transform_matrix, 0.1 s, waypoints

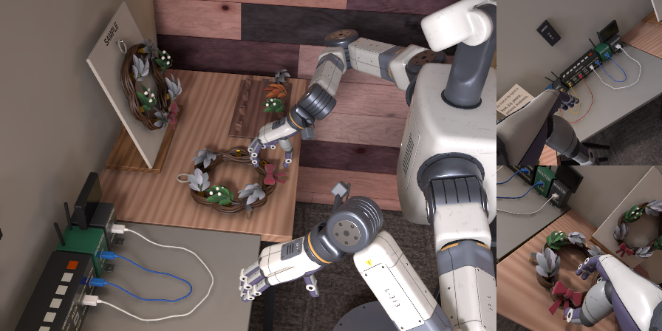R 442 -153 92, 1 2 -100, 100 1 1, 62, tips 15 8 124, 24 85 125, 6 85 126, -10 40 66, -21 39 58. L 381 402 284, 0 0 -100, -100 0 0, 96, tips 15 12 123, 21 -106 124, 4 -106 125, -13 -107 122, -28 -104 102. Base. Camera 371 1054 1141, 8 -75 -66, -99 -12 1
right matrix: -0.006 1.000 0.013 0.442 1.000 0.006 0.022 -0.153 0.022 0.013 -1.000 0.092; gripper: 0.062; thumb: 0.015 0.008 0.124; index: 0.024 0.085 0.125; middle: 0.006 0.085 0.126; ring: -0.010 0.040 0.066; little: -0.021 0.039 0.058
left matrix: 0.000 -1.000 0.000 0.381 -1.000 0.000 0.001 0.402 -0.001 0.000 -1.000 0.284; gripper: 0.096; thumb: 0.015 0.012 0.123; index: 0.021 -0.106 0.124; middle: 0.004 -0.106 0.125; ring: -0.013 -0.107 0.122; little: -0.028 -0.104 0.102
base: 0.000 0.000 0.000

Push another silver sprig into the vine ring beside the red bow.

right matrix: 0.003 1.000 0.016 0.433 1.000 -0.003 0.024 -0.164 0.024 0.016 -1.000 0.102; gripper: 0.068; thumb: 0.015 0.005 0.124; index: 0.024 0.088 0.125; middle: 0.006 0.088 0.125; ring: -0.010 0.040 0.065; little: -0.021 0.039 0.059
